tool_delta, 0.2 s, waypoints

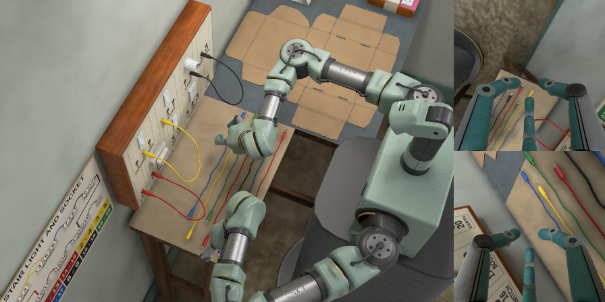R 4 1540 928, -35 74 57, -23 52 -82, 36, tips 0 -26 147, 22 13 146, -22 13 147. L -33 1490 529, -32 94 -11, -73 -32 -61, 35, tips 0 26 146, 22 -13 146, -22 -13 147. Base. Camera 1660, 0 87 49, 100 0 0

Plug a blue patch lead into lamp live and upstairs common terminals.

R525481522508519501501t500500500i500500500m500500500 L501474543486516493501t500500500i500500500m500500500 B500500500
